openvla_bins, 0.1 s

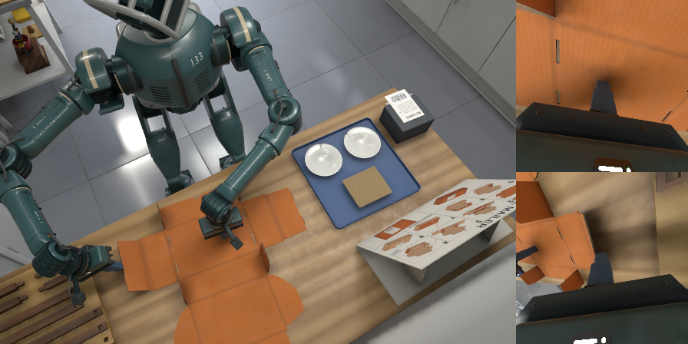R -381 256 1068, 39 28 87, -84 49 22, 0. L -98 182 1154, 2 46 89, -93 33 -15, 0. Base. Camera 1121, -3 -46 -89

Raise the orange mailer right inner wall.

134 125 128 130 132 127 0 128 128 128 128 128 128 1 128 128 128
